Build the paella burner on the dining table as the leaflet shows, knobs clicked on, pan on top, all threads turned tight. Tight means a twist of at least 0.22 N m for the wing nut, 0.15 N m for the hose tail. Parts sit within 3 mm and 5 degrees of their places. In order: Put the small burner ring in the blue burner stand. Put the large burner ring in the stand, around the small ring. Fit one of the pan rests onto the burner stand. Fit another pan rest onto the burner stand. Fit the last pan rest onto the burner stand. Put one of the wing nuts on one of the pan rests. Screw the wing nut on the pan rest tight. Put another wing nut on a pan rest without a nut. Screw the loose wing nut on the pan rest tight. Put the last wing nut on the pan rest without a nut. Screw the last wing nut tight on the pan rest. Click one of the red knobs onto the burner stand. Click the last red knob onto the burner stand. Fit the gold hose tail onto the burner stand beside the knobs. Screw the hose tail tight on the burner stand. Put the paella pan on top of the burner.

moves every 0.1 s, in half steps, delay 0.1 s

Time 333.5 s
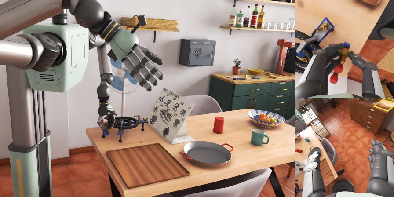C517 R511542438579561502488519403126t500425645i523574647m500574647r477574647e393526406 L447674642508599507424511436020t500518645i523489646m500480648r477489646e429548694

Lt500498500m500507498
Lt500496499m500509497r500499500
Lt500491497i500502500m500511497r500502500
Lt500484494i500505498m500513495r500505498
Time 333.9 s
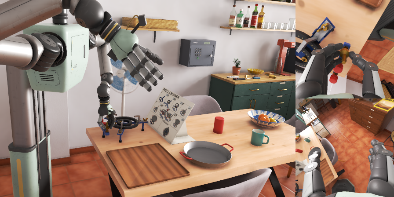C517 R511542438579561502488519403126t500425645i523574647m500574647r477574647e393526406 L447674642508599507424511436021t500519645i523487645m500481647r477487646e429548694

L498500501i500506498m500514495r500505498
Lm500515495r500504499
Lm500517494
Lm500518494
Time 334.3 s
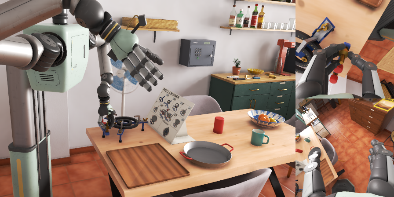C517 R511542438579561502488519403126t500425645i523574647m500574647r477574647e393526406 L447674642508599507424511436019t500515644i523493644m500479648r477493644e429548694

Lt500489496
Lt500490496m500516495
Lt500491497i500499501m500515496r500499500
L496500500498500501500t500492497
L495500498496500501500m500517495
L495502498t500493497i500499500m500515495
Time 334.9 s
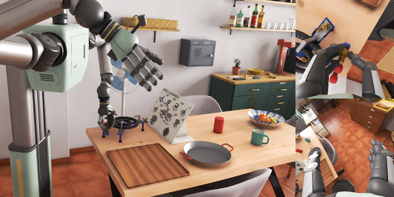C517 R511542438579561502488519403126t500425645i523574647m500574647r477574647e393526406 L446674642508599506424510436019t500516644i523492644m500478648r477492644e429548694

L497504499t500494498m500514495r500499500
L498504501m500515495
L498504501t500493498m500516495
L498506501t500491497m500516494
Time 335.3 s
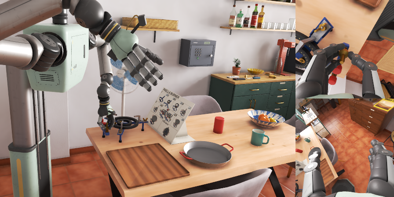C517 R511542438579561502488519403126t500425645i523574647m500574647r477574647e393526406 L446675642508600505424509435019t500516645i523491644m500479648r477492644e429548694

L497506499i500501500r500501500
L497504499
L498504501m500516495
L496506501m500515495
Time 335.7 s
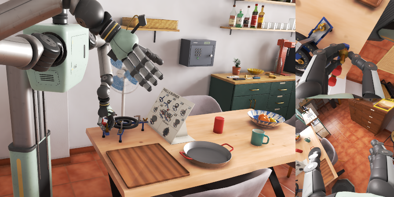C517 R511542438579561502488519403126t500425645i523574647m500574647r477574647e393526406 L446676642508600505424509436019t500517645i523492644m500479648r477492644e430549694

L497504499t500492497i500499500m500514495r500499500
L498498501t500493498m500514496r500499501
L498498501t500494498m500514496
hold
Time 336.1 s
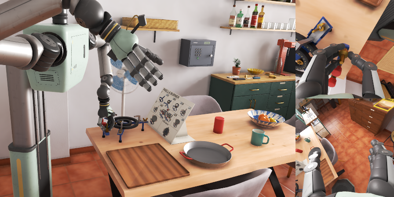C517 R511542438579561502488519403126t500425645i523574647m500574647r477574647e393526406 L446677642508600505424509436019t500516645i523491644m500479648r477492644e430550694

Lm500515495
hold
hold
Rt500502500i500498500m500498500r500498500 L498500501500512504500
Rt500505500i500495500m500495500r500495500 L499500503498526507500
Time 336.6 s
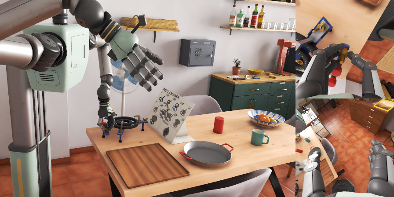C517 R511542438579561502488519403126t500425645i523574647m500574647r477574647e393526406 L446677642507600505423509436019t500516645i523491644m500479648r477491645e430550694

Rt500508500i500492500m500492500r500492500 L501500504497530508500t500495499i500499501r500499500
Rt500510500i500490500m500490500r500490500 L501500504497530508500m500514496
Rt500510500i500490500m500490500r500490500 L501500504496530506500t500494498m500515495
Rt500508499i500490499m500490499r500490499 L501500504496536506500m500512496
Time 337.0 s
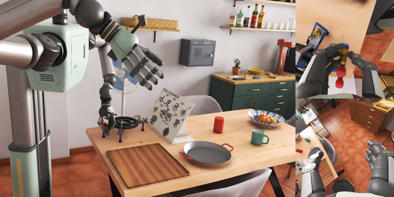C517 R511542438579561502488519403111t500434646i523563647m500563647r477563647e393526406 L446677642502600502411503455019t500518646i523490645m500480647r477490645e430549694

Rt500507499i500489499m500489499r500489499 L501500504500562504500t500494498m500511497
Rt500506500i500489500m500489500r500489500 L501500502501590502500i500499500r500499500
Rt500506500i500489500m500489500r500489500 L499500503500602500500m500511496
Rt500508500i500489500m500489500r500489500 L499500503502604499500t500492497m500511497
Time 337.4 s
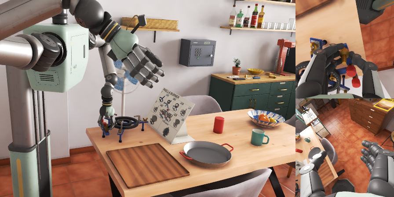C517 R511542437579561502488519403090t500442645i523550647m500550647r477550647e393526406 L447677642500600500400500506020t500519646i523490645m500481647r477490645e430549694

Rt500509500i500489500m500489500r500489500 L498500501502606499500i500501500
Rt500510500i500489500m500489500r500489500 L498500501500606500500t500491497m500512497r500501500
Rt500510499i500488500m500488500r500488500 L498500501500604500500t500490496m500513496
Rt500510499i500488500m500488500r500488500 L498500501502606499500
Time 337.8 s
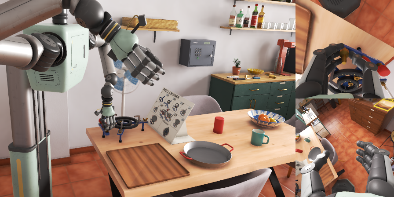C517 R511542438579561502488519403068t500451645i523537647m500537647r477537647e393526406 L447677643500600500434500575019t500518646i523490645m500481647r477490645e430549694

Rt500510500i500488500m500488500r500488500 L498500501502606499500t500491497m500512497
Rt500510500i500488500m500488500r500488500 L497500499502604499500t500492497
Rt500511500i500495500m500495500r500495500 L497500499503606501500m500511496
Rt500512500i500495500m500495500r500495500 L497500499503606501500
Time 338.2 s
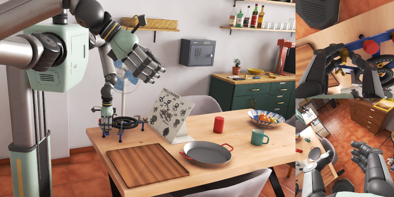C517 R511542438579561502488519403040t500464645i523522647m500522647r477522647e393526406 L447677643500600500518500598019t500518645i523490645m500481647r477490645e430549694

Rt500512500 L497500499500604500500m500512496
Rt500512500 L497498499500604500500
Rt500503499i500497499m500497499r500497499 L498498501502604499500t500490497
Rt500501500i500499500m500499500r500499500 L496498500502604499500m500512496
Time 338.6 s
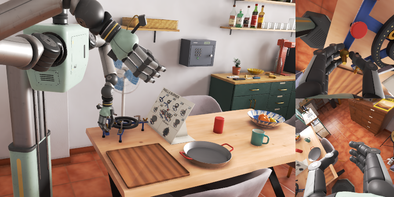C517 R511542438579561502488519403027t500475645i523520647m500520647r477520647e393526406 L447677643500600500577500564019t500519645i523490645m500481647r477490645e430549694

Rt500502500 L496498500502604499500
Rt500502500 L496500501502600499500t500492497m500509497
Rt500508498i500496499m500496499r500496499 L496500501502574499500t500497499m500503499
Rt500502500i500501500m500501500r500501500 L496498501500548500500t500500499m500499500
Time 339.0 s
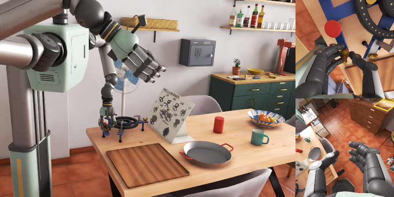C517 R511542438579561502488519403023t500478644i523518646m500518646r477518646e393526406 L447677642500600500600500491020t500519646i523490645m500481647r477490645e430549694

Rt500502500i500499500m500499500r500499500 L496498501500526500500t500501500i500499500m500499500r500499500
Ri500502501m500502501r500502501 L496500501500512500500i500498500m500499500r500498500
L497500499500504500500m500498500
Ri500501500m500501500r500501500 Lt500502499i500496500m500496500r500496500
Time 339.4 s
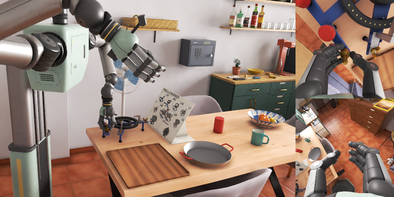C517 R511542438579561502488519403021t500480644i523518647m500518647r477518647e393526406 L447677643500600500598500478023t500522646i523489645m500480647r477489645e430549694

Lt500505499i500490501m500494500r500490501
Lt500509499i500487501m500492500r500487501
Lt500507499i500489501m500495499r500489501
Lt500503500r500493501
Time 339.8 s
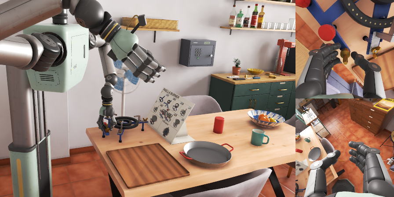C517 R511542438579561502488519403022t500480644i523519647m500519647r477519647e393526406 L447677642500600500598500478036t500527645i523479646m500474647r477479646e430549694

R496498501 Li500496500m500501500
Lt500499500m500501500r500498500
R496498500
R496498500
hold
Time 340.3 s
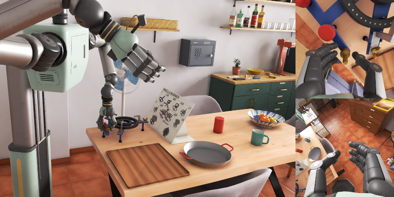C517 R511542438579561502488519403022t500480644i523519647m500519647r477519647e393526406 L447677642500600500598500478037t500529645i523474646m500473647r477474647e430549694

hold
L498498501500456500500
L498498501500412500500
L498500501500396500500
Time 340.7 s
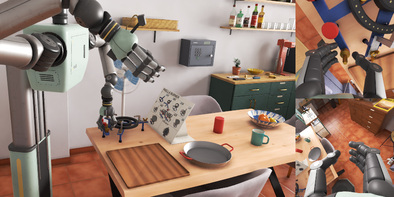C517 R510541438579561502488519403022t500480644i523519647m500519647r477519647e393526406 L447677643500600500600500501037t500529645i523473646m500473647r477474646e430549694

L498500501497394499500
L500498500497392499500
L498498501500392500500
L497500499500394500500
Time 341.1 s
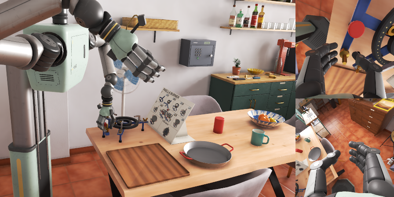C517 R510541438579561502488519403022t500480644i523519647m500519647r477519647e393526406 L447677643500600500569500573037t500529645i523473646m500473647r477474646e430549694

L497500499498396501500
L500500500498396501500
L499498503500394500500
L498498501499392498500
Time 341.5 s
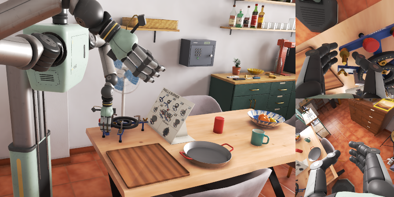C517 R511542438579561502488519403022t500480644i523519647m500519647r477519647e393526406 L447677643500600500486500599037t500529645i523473646m500473647r477474646e430549694

L498500501497394499500
L498500501498394501500
L498500501498392501500
L499500498500394500500
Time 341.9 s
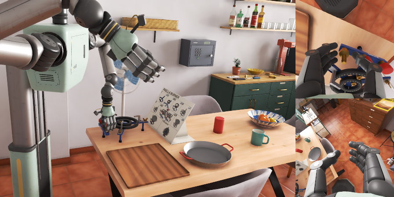C517 R510541438579561502488519403022t500480644i523519647m500519647r477519647e393526406 L447677643500600500425500566037t500529645i523473646m500473647r477474646e430549694

L498498501500394500500
L498498501499392498500
L498500501497394499500
L497500499498394501500
